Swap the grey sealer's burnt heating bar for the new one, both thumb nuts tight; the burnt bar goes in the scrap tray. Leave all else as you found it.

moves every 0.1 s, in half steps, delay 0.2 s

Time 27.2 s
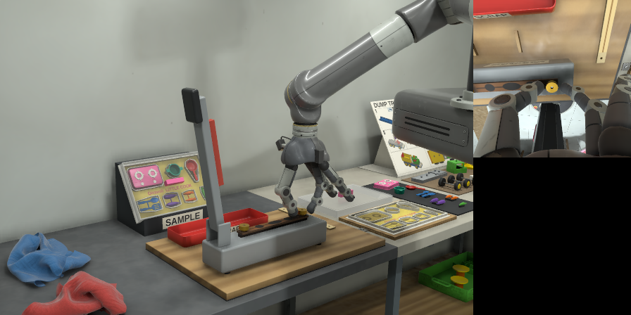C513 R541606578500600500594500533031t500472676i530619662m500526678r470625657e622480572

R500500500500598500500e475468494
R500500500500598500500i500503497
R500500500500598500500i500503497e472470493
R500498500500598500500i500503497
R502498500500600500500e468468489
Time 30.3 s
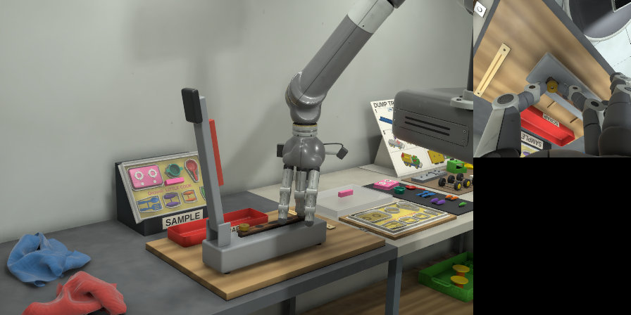C513 R541606578501600500496500400019t500478676i530608669m500520678r470609669e605463567

R502500500498394502500i500493504r500493504
R500500500500396502500e534532510
R500500500500398500500e534536510
R500500500500400500500i500498500r500497501
R500500500500400500500e530534507
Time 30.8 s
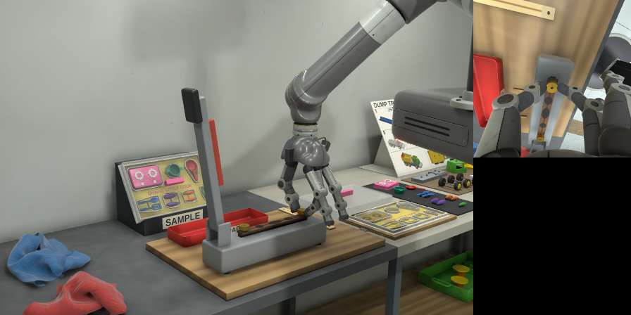C513 R541606578500600500584500445019t500478676i530599675m500520678r470600674e616473571

R500500500500398500500i500498501
R500500500500398502500i500498501r500497501e525532504
R500500500500398502500e527534503
R502500500500398500500e527538503
R500500500500400500500
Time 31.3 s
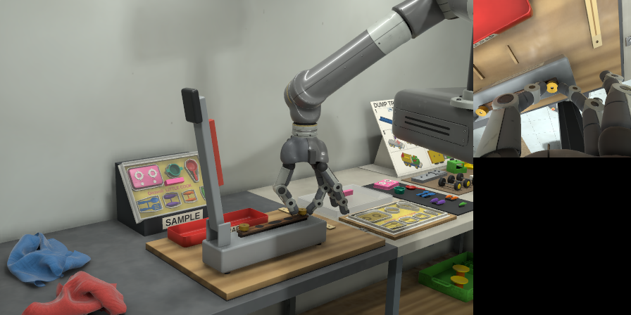C513 R541606578500600500592500539019t500478676i530596676m500520678r470596676e623483572

R500500500500402500500e518532501
R500500500500402500500
R500500500500402500500e516530499
R500500500500404500500
R500500500500404500500e514532500
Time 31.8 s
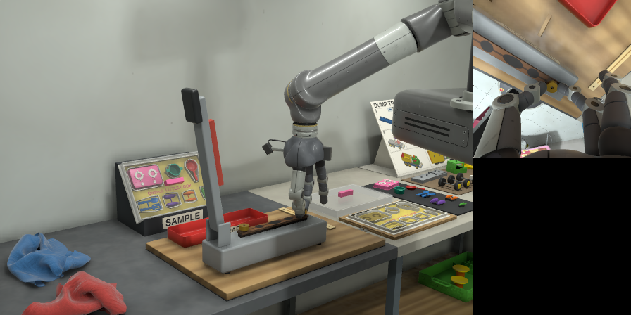C513 R541606578500600500520500598018t500478676i530595676m500520678r470595676e628492572

R500500500500402500500
R500500500500404500500e514532500
R500500500500406500500
R500500500500436500500t500508497m500487495
R502500500500476500500e506508499
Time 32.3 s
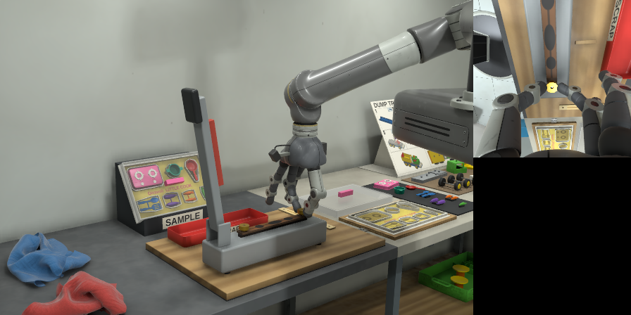C513 R541606578500600500433500574018t500478675i530595676m500520678r470595676e632500572

hold
R500500500
Rt500507498m500488496
R500500500500506500500t500503499m500495498
R500500500500512500500t500499500m500501500
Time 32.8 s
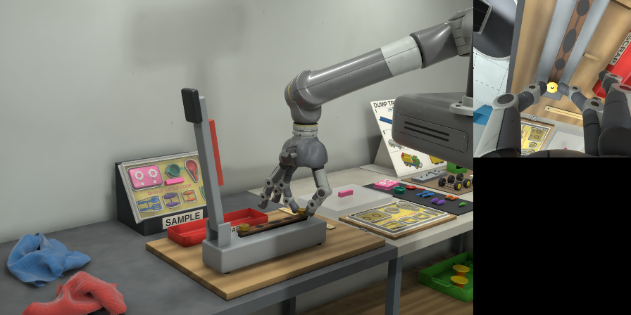C513 R541606578500600500420500559018t500478675i530595676m500520678r470595676e633501572

R500500500500520500500t500498500m500502500
R500500500500528500500t500497500m500503500
R500500500500554500500t500496500m500504500e494486501
R500500500500582500500m500503500
R500500500500596500500i500512494m500502500r500512494e484468501
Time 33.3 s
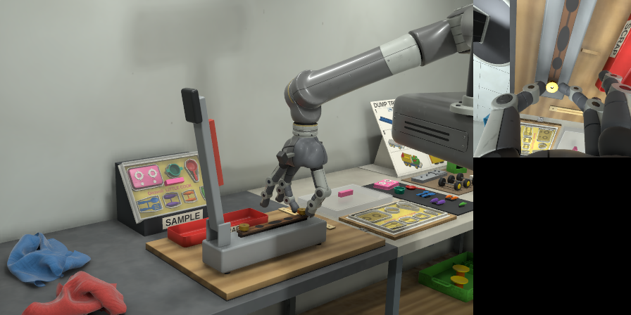C513 R541606578500600500440500580025t500475676i530595676m500523678r470595676e632498572

R500500500500600500500i500519489m500501500r500520489e484468501
R500498500500600500500t500499500i500519488m500501500r500522486e486470500
R500498500500600500500i500516489r500516489
R500502498500600500500i500512491r500511491e484470499
R500500500500598500500i500509493r500507494
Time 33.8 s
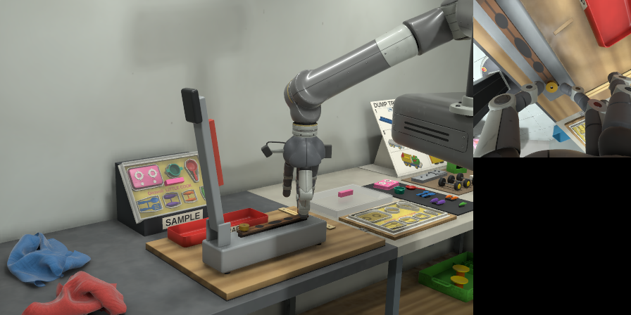C513 R541606578500600500521500598030t500472676i530613666m500526678r470615665e627489572

R500500500500598500500e479466497
R500500500500600500500
R500500500500598500500r500501499e479466496
R500498500500598500500
R500500500500600500500e477468494
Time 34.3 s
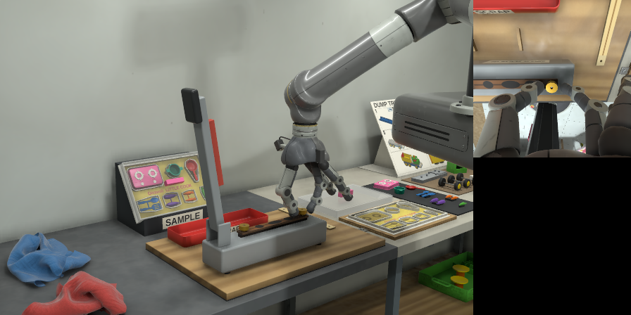C513 R541606578500600500592500539030t500472676i530624658m500526678r470624657e621479571

R500500500500600500500r500501500
R500500500500598500500e472470493
R500498498500598500500
R500498500500598500500e468466489
R500500500500598500500
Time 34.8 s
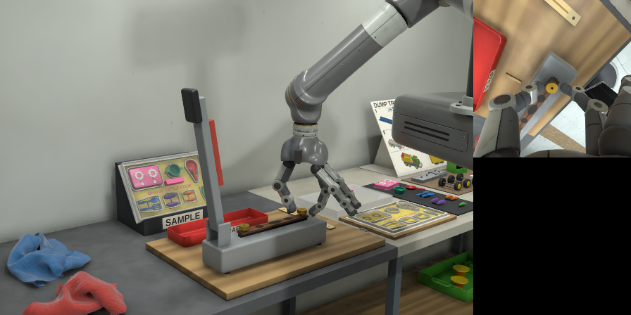C513 R541606578500600500584500446030t500472676i530624657m500526678r470625656e613470569

R500500500500598500500e463470486
R500500500500600498500
R500498500500600498500
R500498500500598500500e463472484
R500500500500598500500
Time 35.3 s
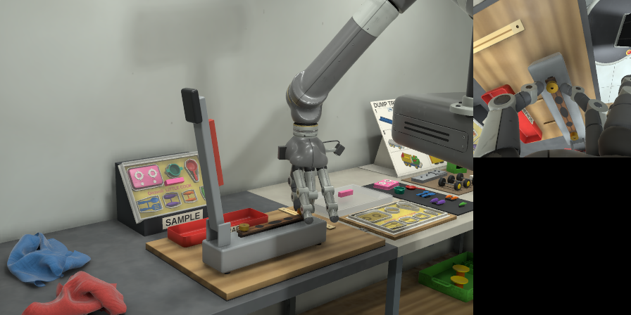C513 R541606578500600500503500400030t500472676i530624657m500526678r470625657e602461565

R502500500500598500500
R500500500500598500500
R500500498500596500500
R500498500500564500500
R500498500500522500500
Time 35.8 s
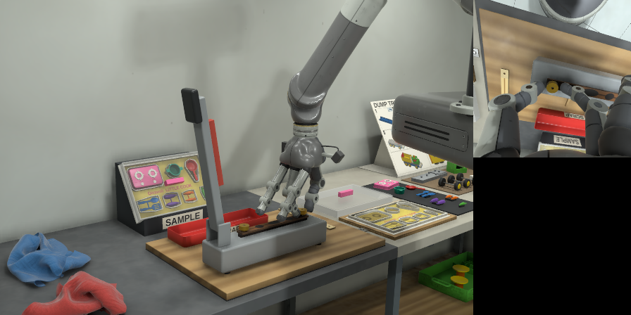C513 R541606578500600500420500440030t500472676i530624657m500526678r470625657e590453559

hold
hold
R500502500500496498500t500502500m500497500
R500500500500492500500t500505500m500495500e511506506
R500500500500488500500m500495500
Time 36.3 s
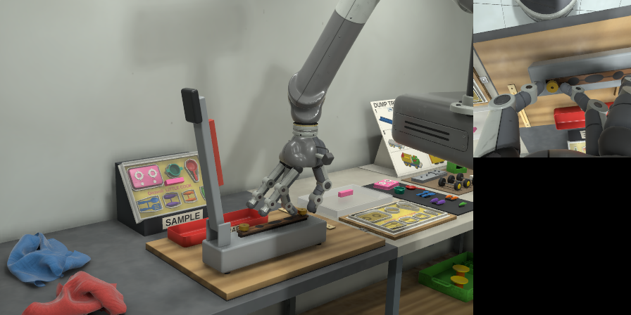C513 R541606578500600500410500456030t500472676i530624657m500525678r470625657e589453558

R502500500500486500500t500504500m500496500
R500500500500478500500t500501500m500497499r500499501
R500500500500466500500t500503499i500496503m500492497r500497503
R502500500500436500500t500507497i500493506m500487495r500493506
R502500500500408500500t500508497i500492506m500487495r500491507
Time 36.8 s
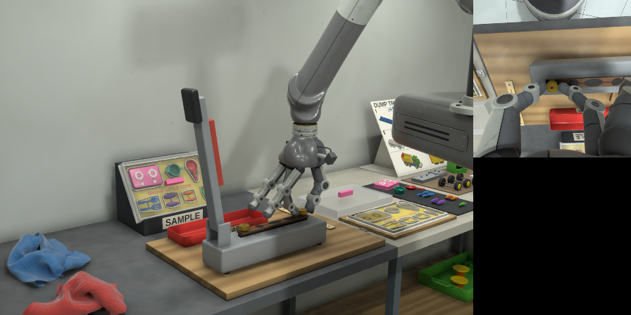C513 R541606578500600500421500439021t500477676i530623658m500521678r470624658e592454560

R502500500500396500500t500509497i500492506m500487495r500492507
R502500500500394500500i500492506r500492506e551534524
R500498500500394500500i500492505m500487496r500492505
R500498500500394500500i500492505r500492505
R500500500500394500500i500492505r500492505e543536517
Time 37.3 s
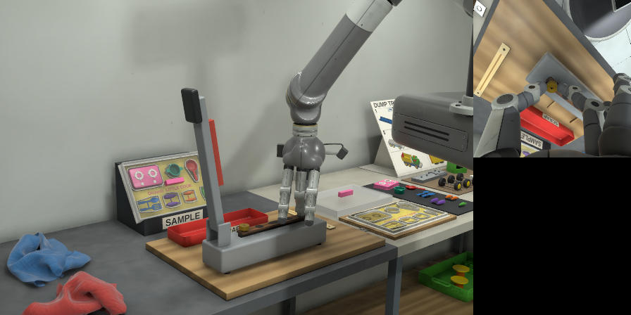C513 R541606578500600500496500400018t500478675i530612667m500519677r470613667e604462566

R500500500500394500500i500492505r500492505
R502500500500396500500i500492505r500492504
R500500500500398500500i500493504e537536512
R500500500500398500500
R500500502500398502500r500496502
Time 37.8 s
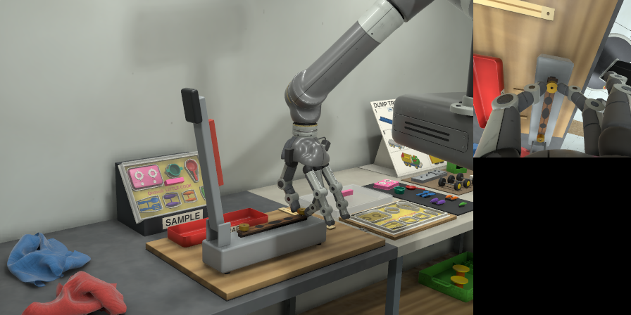C513 R541606578500600500583500445018t500478675i530600674m500519678r470600674e615472570

R500500500500398500500e530536507
R500500500500398500500
R500500500498398500500e527536505
R500500500500400500500e529540505
R500500500500400500500
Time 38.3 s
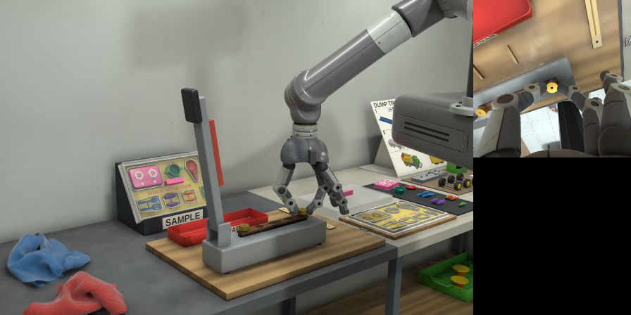C513 R541606578500600500592500540018t500478675i530597676m500519678r470596676e623482572

R500500500500398500500e523536502
R500500500500398500500
R500500500500402500500e520534501
R500500500500404500500
R500500500498402500500e518530499
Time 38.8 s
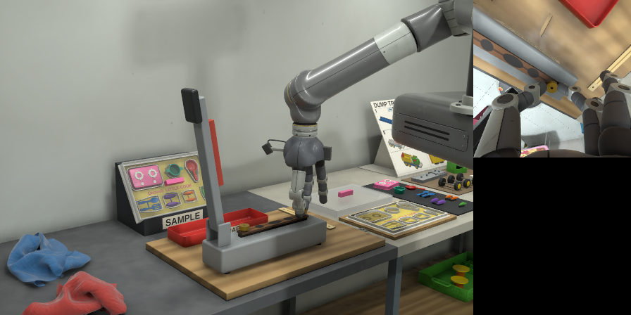C513 R541606578500600500509500600018t500478675i530597676m500519678r470595676e629492572

R500500500500402500500
R500500500500404500500e514534500
R500500500500408500500
R500500500500440500500
hold
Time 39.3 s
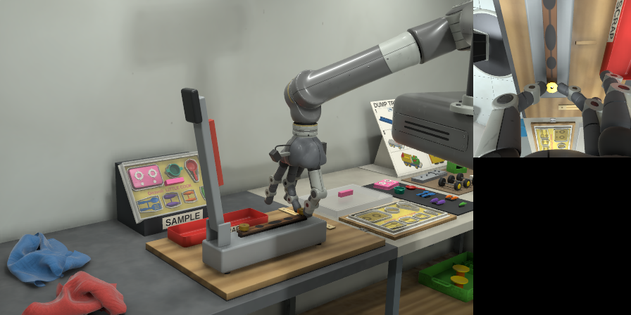C513 R541606578500600500432500573018t500478675i530597676m500519678r470595676e633501572

hold
R502500500500500500500
hold
hold
R500500500500504500500t500507498m500489496r500499500
R500500500500508500500t500502499m500496499r500499500
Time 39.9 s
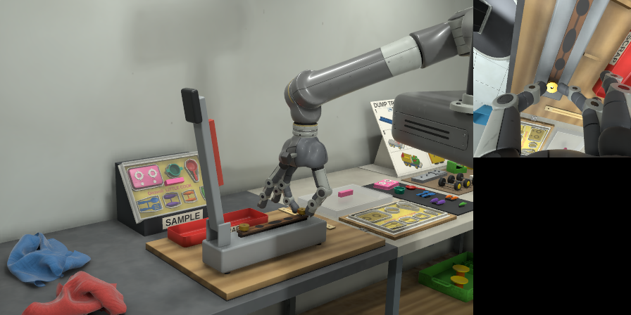C513 R541606578500600500420500559018t500478675i530597676m500519678r470595676e633501572

R500500500500512500500t500499500m500501500r500501500e500502500
R500500500500522500500t500498500m500502500r500501500
R502500500500554500500t500497500m500503500
R500500500500586500500t500496500m500503500e490472502
R500500498500600500500t500497500m500503500
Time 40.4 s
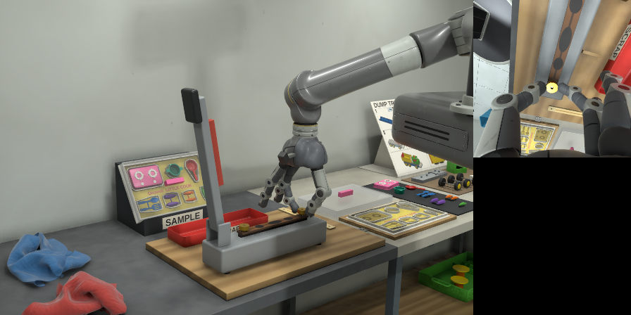C513 R541606578500600500437500577023t500476675i530597676m500522678r470596676e632499572

R500500498500600500500i500510494m500503500r500511494e482468501
R500498500500600500500i500516490r500517490
R500500500498600500500t500499500i500520487r500520487e488472500
R498498500498602500500i500516489r500516489
R500500500500602500500i500512491r500513491e484470499
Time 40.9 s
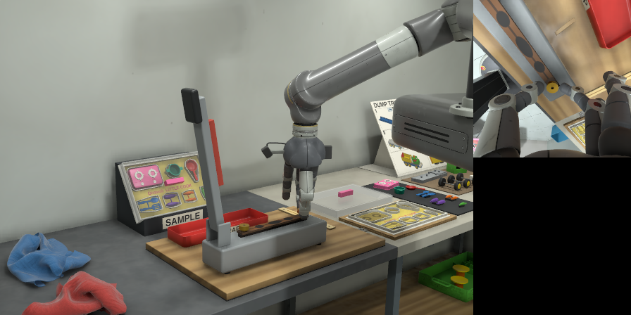C513 R541606578500600500528500596029t500473675i530612667m500526678r470610668e628490572

R500500500502600500500i500507494r500508493
R500500500500600500500r500504496e477464496
R500498500500600500500i500502498r500503497e479468496
R500500500500600500500
R500500500500600500500i500501499r500505496e475466494
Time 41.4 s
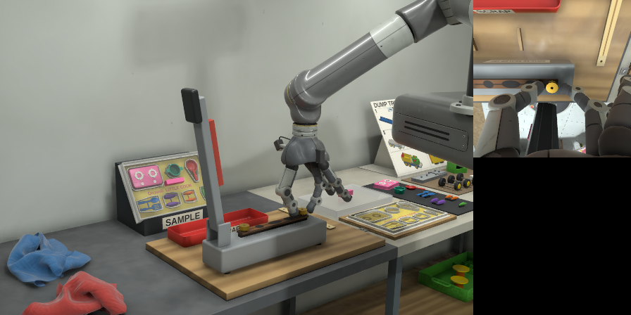C513 R541606578500600500596500530030t500472675i530624658m500526678r470620661e622480571

R500500500500600500500r500505496
R500500500500600500500r500503497e472466493
R500498500500600500500r500501499
R500498500500600500500e468466489
R500500500500600500500r500503497
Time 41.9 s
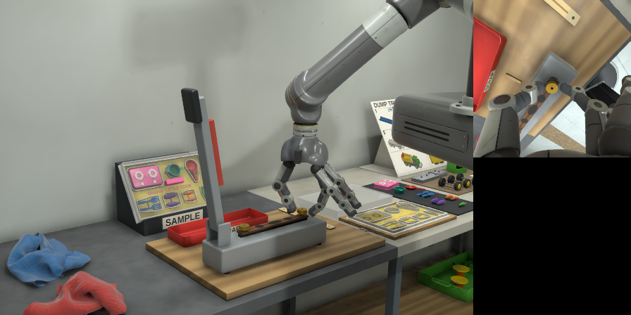C513 R541606578500600500578500437030t500472675i530624657m500526678r470623659e614470569

R502500500500600498500r500502498
R500498500500600498500e463470486
R500500500500598500500r500503497
R502500500500600500500
R500498500500600500500
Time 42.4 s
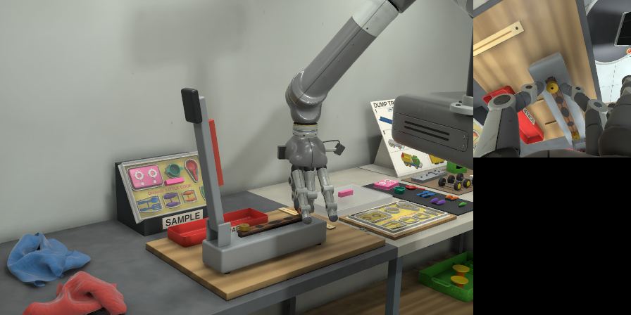C513 R541606578500600500501500400030t500472675i530625657m500526678r470622659e603461565

R498500500500600500500
R500500500500600500500e460478480
R502500500500592500500
R502498500500556500500
R500500498500518500500
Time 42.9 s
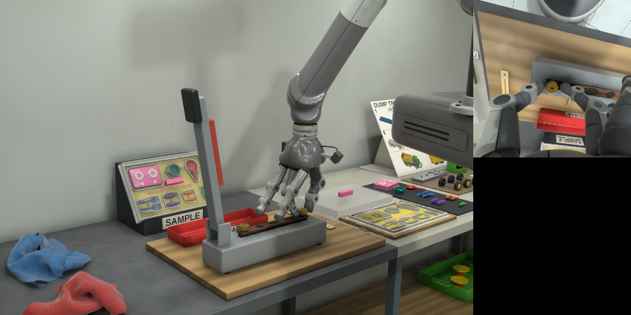C513 R541606578500600500418500443030t500472675i530625657m500526678r470622659e591454559

hold
R500500500
Rt500503500m500496500r500502498
R500500500500496500500t500504500m500495500
R500500500500492500500m500495500
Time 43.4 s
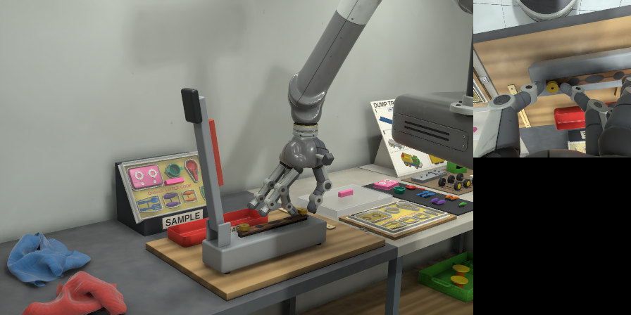C513 R541606578500600500410500457030t500472675i530625657m500526678r470622659e590453559

R500500500500488500500t500504500m500496500
R500500500500486500500t500501500m500498499
R500500500500480500500t500503499i500496503m500493497r500501499
R502500500500466498500t500506498i500493506m500488496r500497502
R502500500500436498500t500508497i500492506m500487495r500493505
